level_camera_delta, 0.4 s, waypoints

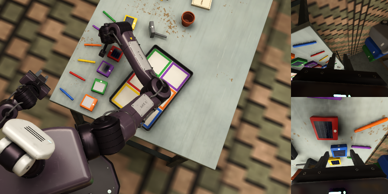R 13 1515 712, 15 90 40, -94 1 34, 68. L -289 1452 487, 12 72 68, -72 -41 56, 24. Camera 1561, 10 96 27, 100 -10 0

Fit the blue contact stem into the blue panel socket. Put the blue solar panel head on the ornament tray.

R501501501501500501500 L521499490498549512500
